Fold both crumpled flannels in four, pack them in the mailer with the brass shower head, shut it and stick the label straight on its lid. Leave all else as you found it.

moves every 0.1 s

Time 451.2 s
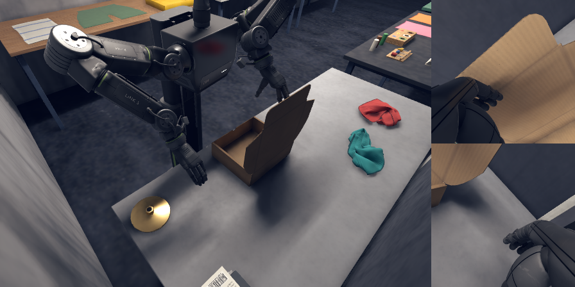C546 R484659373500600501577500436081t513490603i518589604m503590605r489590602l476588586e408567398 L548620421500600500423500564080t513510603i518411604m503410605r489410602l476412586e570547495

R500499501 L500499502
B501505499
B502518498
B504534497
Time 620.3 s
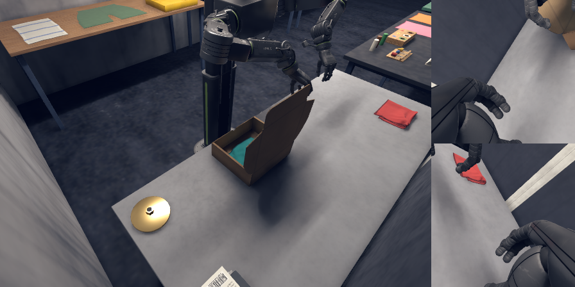C546 R593643467506600494597493475036t513515605i520564605m505563605r492533556l482533550e500581439 L628643503506600493473508596036t513485605i520436605m506436605r492466555l482468550e652579590

B509525502
B506514502
B503506501
B504506501
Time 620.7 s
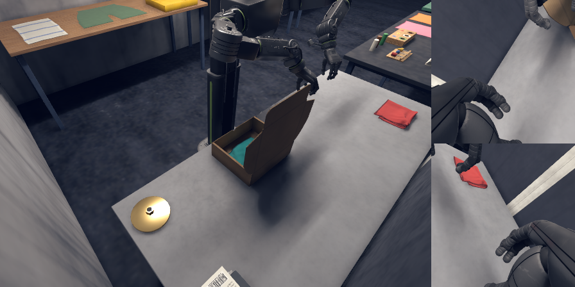C546 R598643469506600494597492476036t513515605i520564605m505563605r492533556l482533550e508581442 L633643505506600494473508596036t513485605i520436605m506436605r492466555l482468550e659579594

B509513501
B516523502
B522531503
B527538504
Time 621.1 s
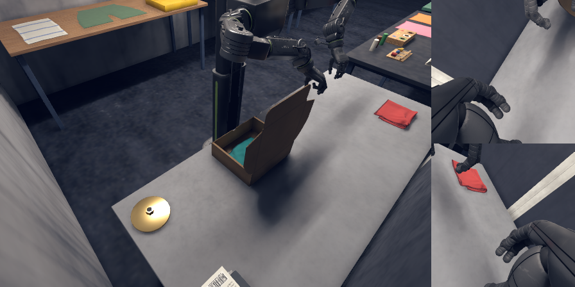C546 R610643472506600494597492476036t513515605i520564605m505563605r492533556l482533550e519581443 L645643508506600494472508596036t513485605i520436605m506436605r492466555l482468550e669579597

B532545505
B536550505
B538554505
B540556506
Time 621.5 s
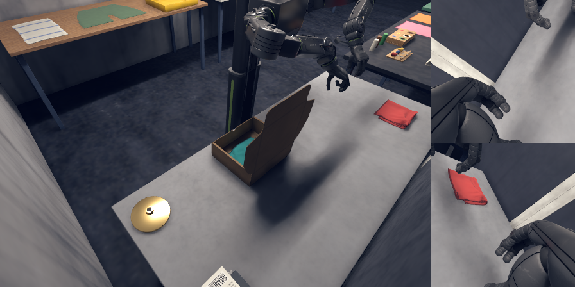C546 R633643477507600494597492477036t513515605i520564605m505563605r492533556l482533550e544581448 L667643513506600494471508595036t513485605i520436605m506436605r492466555l482468550e692579603

B541558506
B542559506
B541559506
B540556506
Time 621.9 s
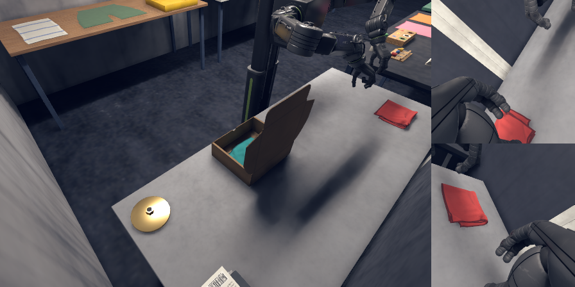C546 R668643485506600494598493479036t513515605i520564605m505563605r492533556l482533550e575581453 L702643522506600494469508595036t513485605i520436605m506436605r492466555l482468550e721579611

B537552506
B534547505
B529542504
B525535504
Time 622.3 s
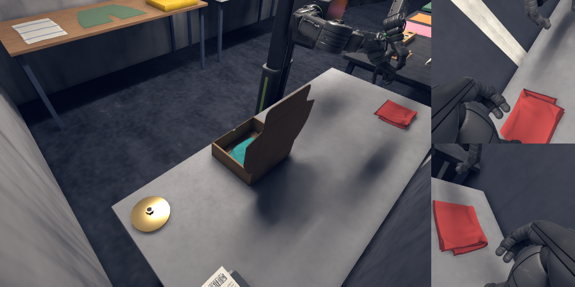C546 R692643491506600494598493481036t513515605i520564605m505563605r492533556l482533550e601581459 L725643529506600494468508594036t513485605i520436605m506436605r492466555l482468550e744579618

B520528503
B514520502
B508511501
hold
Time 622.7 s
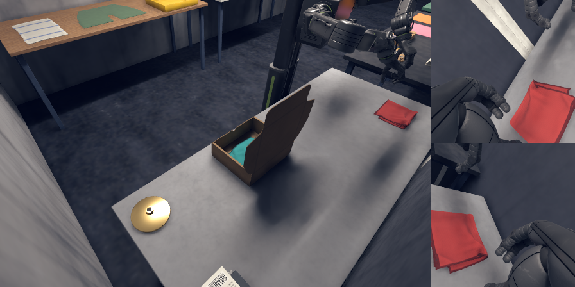C546 R701643494506600494598493481036t513515605i520564605m505563605r492533556l482533550e612581461 L734643532506600494468508594036t513485605i520436605m506436605r492466555l482468550e755579622

hold
hold
hold
hold
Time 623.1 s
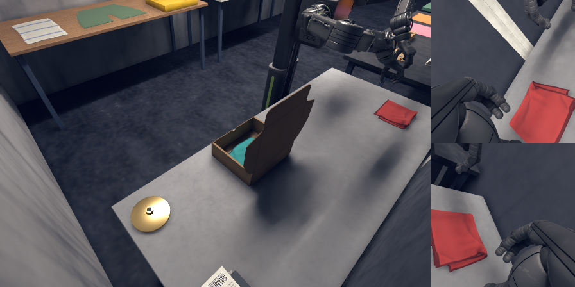C546 R700643493507600495598492481036t513515605i520564605m505563605r492533556l482533550e613581461 L733643531507600494468508594036t513485605i520436605m506436605r492466555l482468550e755579622

R515512496500502501500 L512512491500500501500
R528524491501504501500 L522524481501499501500
R539534486502506501500 L531534472502499502500
R544538484502507501500 L535539469
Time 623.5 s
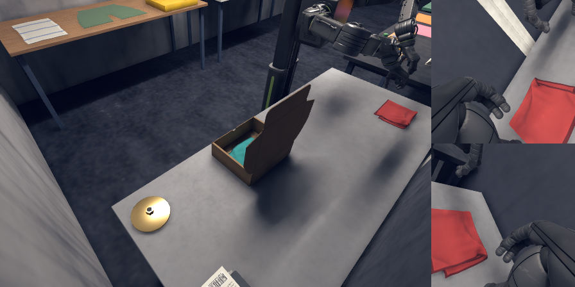C546 R709650491505600496597494477036t513515605i520564605m505563605r492533556l482533550e620584461 L740650525505600496467506594036t513485605i520436605m506436605r492466555l482468550e755582617

R545539484502508501500e547520507 L536539468501499502500e500516467
R544539485501508501500 L535539469501499501500
R544538485501507501500 L535538469501499501500
R544539484501507501500 L535538469501499501500
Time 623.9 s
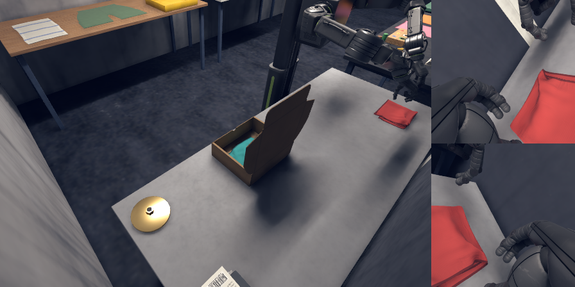C546 R723663485502600497595497469036t513515605i520564605m505563605r492533556l482533550e634590464 L752663515503600498466503594036t513485605i520436605m506436605r492466555l482468550e755587607

R545539484502507501500 L535538468501498501500
R544539484502507501500 L535539468501498502500
R542539485501507501500e542526524 L533539469
R537539487501507501500 L530539473500499501500
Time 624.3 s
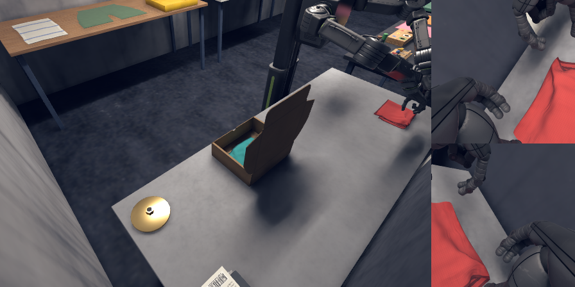C546 R738676480500600500592500462036t513515605i520564605m505563605r492533556l482533550e648599470 L763676505500600500464500593036t513485605i520436605m506436605r492466555l482468550e753594595

R528539490 L522539480500499500500e485528465
R518539494 L514539487
R508538497 L507537493
R502535499 L502534497
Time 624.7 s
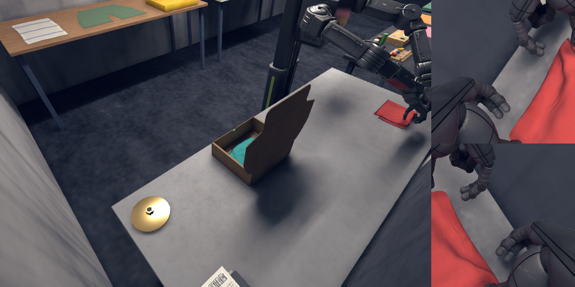C546 R744687478499600500591501459036t513515605i520564605m505563605r492533556l482533550e656608477 L768687501499600500464499593036t513485605i520436605m506436605r492466555l482468550e749603585

R500528500 L500528500
R499521501 L499521501
R499513501500501500500 L499513501
hold
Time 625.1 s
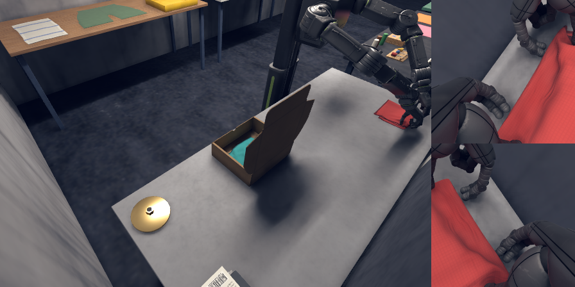C546 R744695478500600500591500458035t513516605i520564605m505563605r492533556l482533550e657613479 L768695501500600500464500593036t513485604i520436605m506436605r492466555l482468550e747609583

hold
Rt500499500
hold
Rt501498500
Rt501504500i500495500m500495500 Lt500494500i500504500m500505500
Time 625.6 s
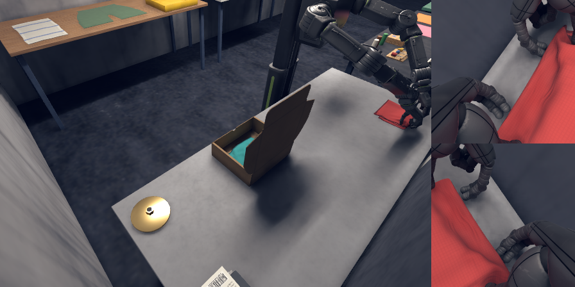C546 R744695478499600500591501458035t512516604i520564605m505563605r492533556l482533550e658614480 L768695501500600500464500593036t513485604i520436605m506436605r492466555l482468550e746610583

hold
Ri500494500m500495500 Li500504500m500505500
Rt501504500i500494500m500495500 Lt500495500i500504500m500505500
Rt500505500i500494500m500495500 Lt500495500i500504500m500505500
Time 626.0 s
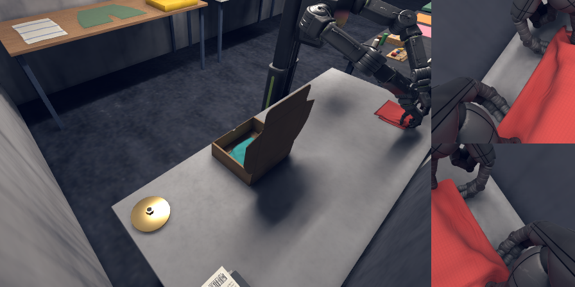C546 R744695478499600500591501458027t512518604i520557606m505557605r492533556l482533550e658614480 L768695501500600500464500593027t512481605i520441605m506443605r492466555l482468550e746610583

Ri500494500m500494500 Li500504500m500505500
Rt501505500i500494500m500494500 Lt500495500i500504500m500505500
Rt501506500i500494500m500494500 Lt500495500i500504500m500505500
Rt501506500i500494500m500494500 Lt500494500i500504500m500505500
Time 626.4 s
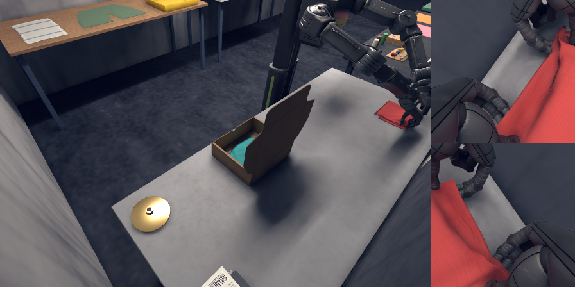C546 R744695478499600500591501458019t512519605i520551606m505551606r492533556l482533550e658614480 L768695501500600500464500593019t512479605i520446605m506448605r492466555l482468550e746610583

Rt501507500i500493500m500494500 Lt501494500i500504500m500505500
Rt501507499i500493499m500494499 Lt501494500i500504500m500505500
Rt501508499i499492498m500494499 Lt501493500i500504501m500506500
Rm500494500 Lt500493499i500505500m500506499
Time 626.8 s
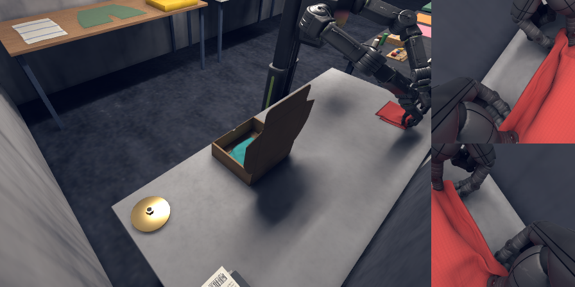C546 R744695478499600500591501458005t512524605i521542605m505543605r492533556l482533550e658614480 L768695501500600500464500593008t512473605i520451606m506455606r492466555l482468550e746610583

Rt500502500m500495500 Lt500493500i500506500m500506500
Rt501508498m500497498r500500499 Lt500497499i500507499m500506499
Rt501515496i498494497m499495496r500500498l500500498 Li500507499
Rt502520494i497492496m499493495r500500497l501500498 Li499507498m499503498
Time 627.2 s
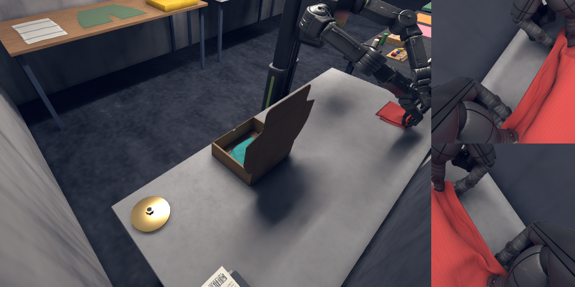C546 R744695478499600500591501458003t513525605i520540605m506541605r492533555l482533550e658614480 L768695501500600500464500593003t512473606i521456606m506458607r492466555l482468550e746610583

Lt500491498i498503499m499504498
Ri497493497r500500498l501501498 Lt501485496i498504498m498506497r500500498l500499499
Rr500500498 Lt502479493i497506497m498509495l501500498
Rr500500498l500500498 Li498508497r500500497l501500498
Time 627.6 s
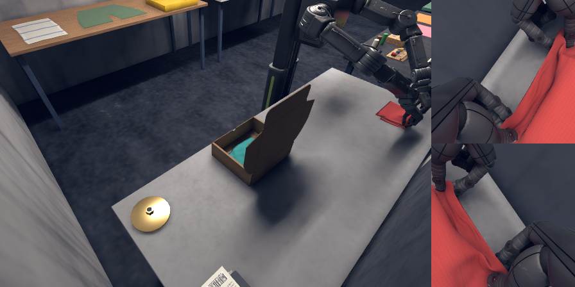C546 R744695478499600500591501458001t513526605i520540605m507540605r492533552l483533547e658614480 L768695500500600500464500593000t512471605i520457605m505460606r492466554l482467549e746610583

Rr500500498l500500498 Ll501500498
R498498501r500500498 L497497503r500500498l500500498
R495488504r500500498l500500498 L494488505r500500498l500500498
R491478507r500501498l500501498e492483488 L491478508r500500498l500500498
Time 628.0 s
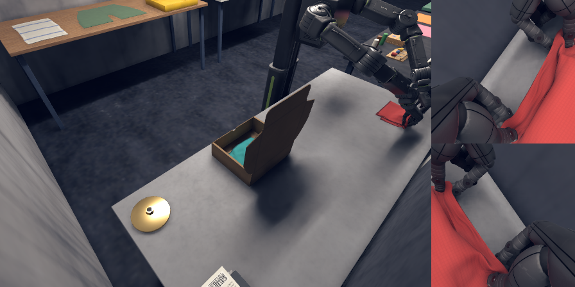C546 R744695478499600500591501458001t513527605i520540605m507540605r492533550l482533545e657613479 L767695501500600500464500593000t512471605i521458606m507460606r492466551l482467546e747609584

R488469510e491477486 L489469510r500500498
R484463511 L484463513r500500498l500499498
R481459513r500501499l500501499 L480459515r500500498
R479455514 L476455516r500499498
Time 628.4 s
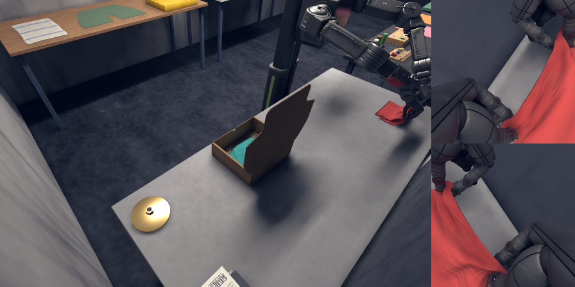C546 R739684482500600500591500458001t513527605i520540605m507540605r492534548l482535543e653605474 L764684504500600500464500593000t512471605i521458605m507460606r492466549l482466544e751601590

R476451515 L474451517l500499499
R474448515r499501499e479466485 L472448518
R472447516 L470447519r500499499
R471447517500499500500 L468447520e504468523
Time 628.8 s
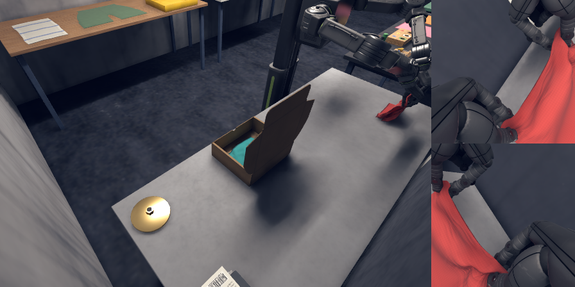C546 R732668486500600500591500458001t513527605i520540605m507540605r491536547l482535543e646595468 L755668509500600499463501593000t512471605i521458605m507460606r492465548l482465543e754592599

R469449518r500501500 L467449521501499501500e502468521
R468451519500498501500 L465451522r499499499e500469518
R465454521500497501500 L463454524501497501500e499472518
R463456523500496501500 L461457526501496500500
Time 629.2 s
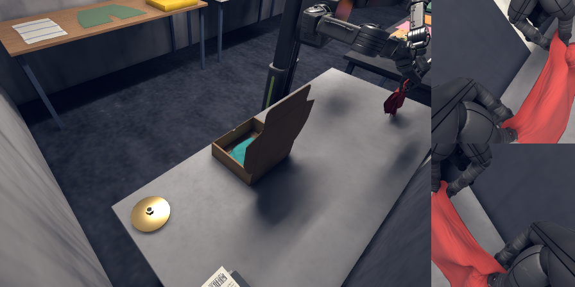C546 R722652492500600500591499459001t513527605i520540605m507540605r491536547l482535543e637585465 L745652516500600499462501593000t512471605i521458605m507460606r491464547l482465543e755582606

R461459525500495501500 L459459528501495500500
R460460526500494501500 L458461528501495500500
R459462526501494501500 L457461528501495501500
R466468522501495501500e476481499 L464469524501496501500e495479507
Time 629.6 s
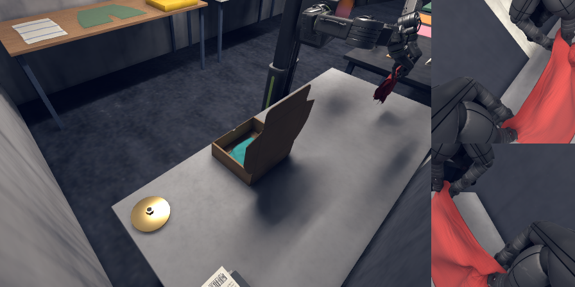C546 R710639500500600499594499465001t513527605i520540605m507540605r491536547l482535543e628578463 L732639524500600499457501590000t512471605i521458605m507460606r491464547l482465543e754575611

R478480514 L476480516
R489490507500498501500
hold
hold
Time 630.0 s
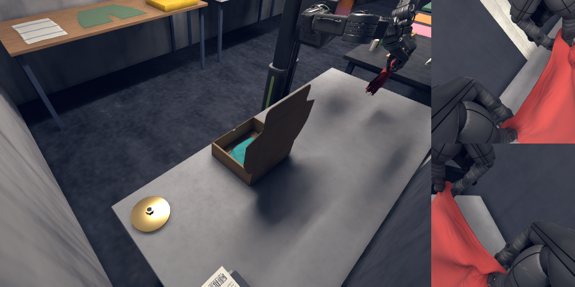C546 R704634503500600500595500467001t513527605i520540605m507540605r491536547l482535543e624575463 L726634528500600500455500589000t512471605i521458605m507460606r491464547l482465543e753571613

hold
R499500501 L499499502
B499499500
B498496500
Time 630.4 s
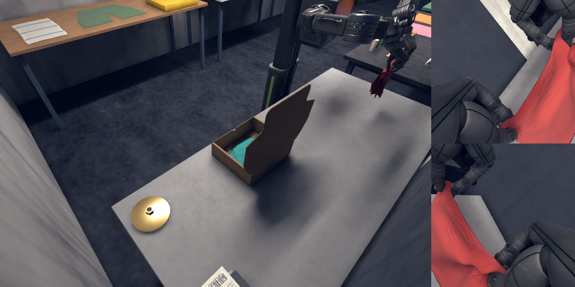C546 R704634503500600500595500468001t513527605i520540605m507540605r491536547l482535543e624575463 L726634528499600500455500589000t512471605i521458605m507460606r491464547l482465543e753571613

B495491499
B492485498
B489479498
B486473498
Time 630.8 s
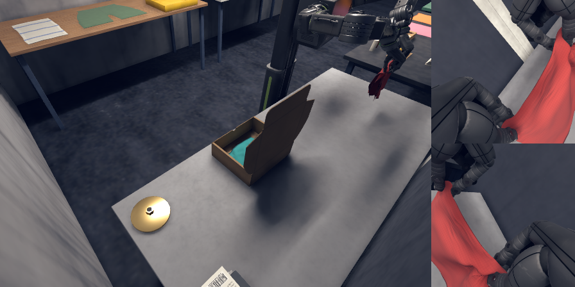C546 R700635501499600500594501467001t513527605i520540605m507540605r491536547l482535543e618575461 L722635526499600500455500589000t512471605i521458605m507460606r491464547l482465543e747571610

B483468497
B481464496
B478459496
B476455496
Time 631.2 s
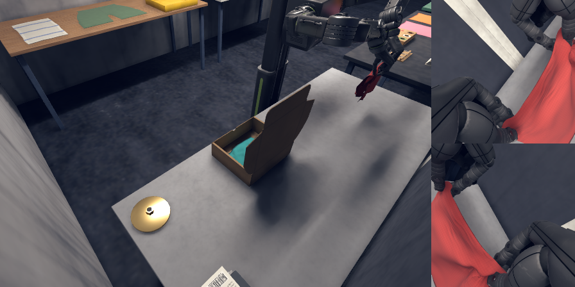C546 R682634494499600500594501466001t513527605i520540605m507540605r491536547l482535543e601575455 L704634519499600500456500590000t512471605i521458605m507460606r491464547l482465543e732571603

B473450495
B472447494
B470443494
B468440494
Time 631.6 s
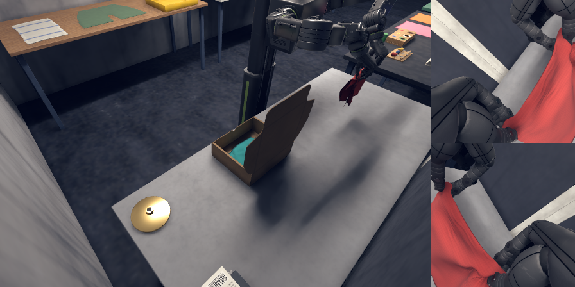C546 R658634484499600500594500465001t513527605i520540605m507540605r491536547l482535543e577575447 L680634509499600500458500591000t512471605i521458605m507460606r491464547l482465543e709571593

B466437494
B465435494
B465434494
B464432493
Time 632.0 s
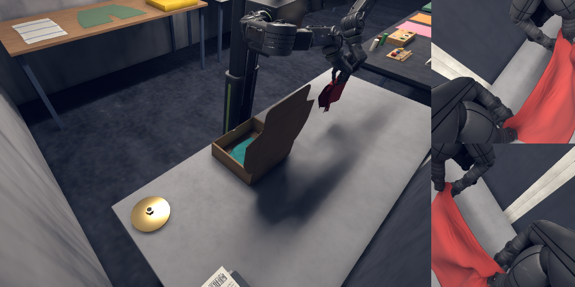C546 R628634473500600500593500463001t513527605i520540605m507540605r491536547l482535543e546575437 L650634497499600500459500591000t512471605i521458605m507460606r491464547l482465543e681571581

B463432493
B463431493
B463432493
B464432493
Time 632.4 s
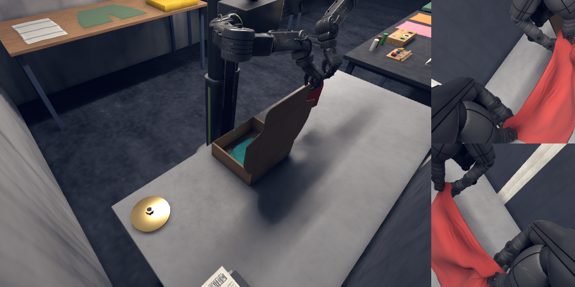C546 R595634462500600500592500461001t513527605i520540605m507540605r491536547l482535543e513575428 L619634485499600500461500592000t512471605i521458605m507460606r491464547l482465543e651571568

B464433494
B465434494
B466437494
B468440494
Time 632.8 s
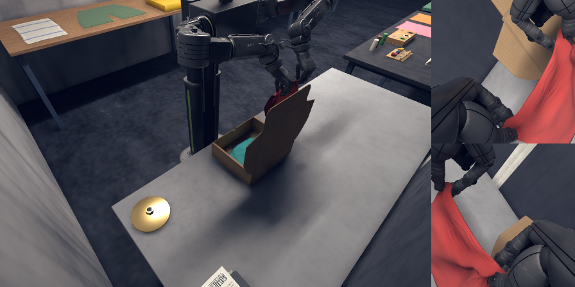C546 R564634451500600500592500460001t513527605i520540605m507540605r491536547l482535543e481575419 L588634474500600500463500593000t512471605i521458605m507460606r491464547l482465543e622571557

B469443494
B471445494
B473449495
B476453496
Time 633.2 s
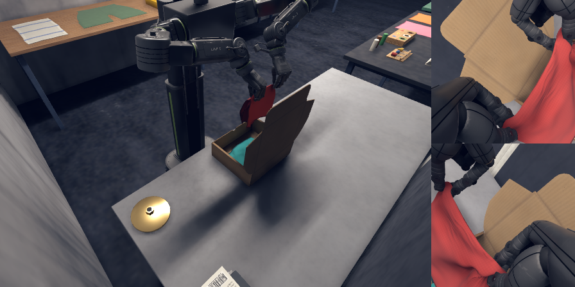C546 R538634443500600500591500458001t513527605i520540605m507540605r491536547l482535543e455575412 L562634466500600500464500593000t512471605i521458605m507460606r491464547l482465543e597571548

B478458496
B480463496
B482468497
B485473497
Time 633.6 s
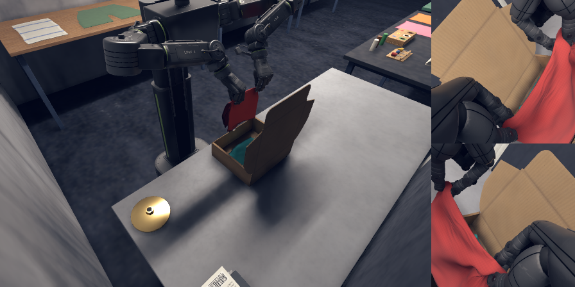C546 R520634438500600500590500457001t513527605i520540605m507540605r491536547l482535543e436575408 L544634460500600500465500594000t512471605i521458605m507460606r491464547l482465543e580571542

B488478498
B492483498
B495489499
hold
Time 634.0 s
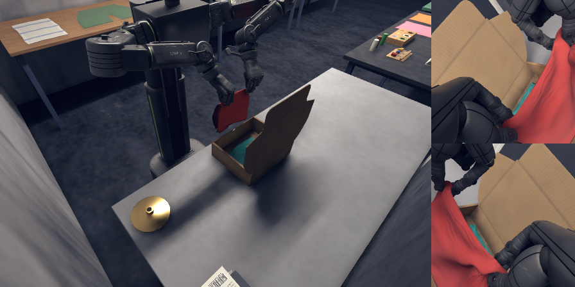C546 R511634435500600500590500457001t513527605i520540605m507540605r491536547l482535543e427575405 L535634457500600500466500594000t512471605i521458605m507460606r491464547l482465543e572571539

hold
hold
hold
hold
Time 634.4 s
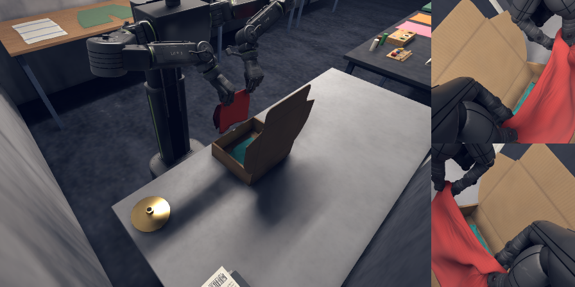C546 R512635435499600500590501457001t513527605i520540605m507540605r491536547l482535543e427575405 L536635458499600500466500594000t512471605i521458605m507460606r491464547l482465543e572571539

hold
hold
hold
hold
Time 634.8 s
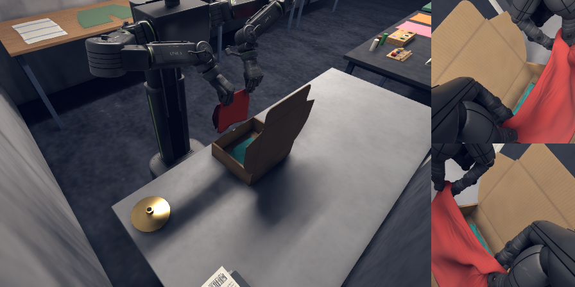C546 R511634435500600500590500457001t513527605i520540605m507540605r491536547l482535543e427575405 L535634458500600500466500594000t512471605i521458605m507460606r491464547l482465543e572571539

hold
hold
hold
R511500491497500498500 L512500491497500498500
